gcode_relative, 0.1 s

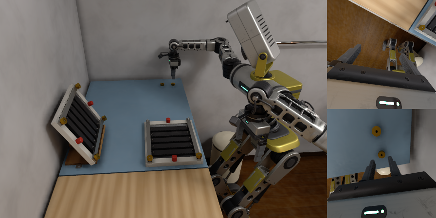R 220 -613 69, 0 0 -100, -26 -97 0, 36. L 300 299 222, 0 0 -100, -7 -100 0, 110. Base. Camera 805 870 818, -28 -80 -53, -94 33 0

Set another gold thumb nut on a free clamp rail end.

T1 G91 G1 X-0.2 Y0.1 Z-10.2 A0.0 B0.0 C1.3 S36.0
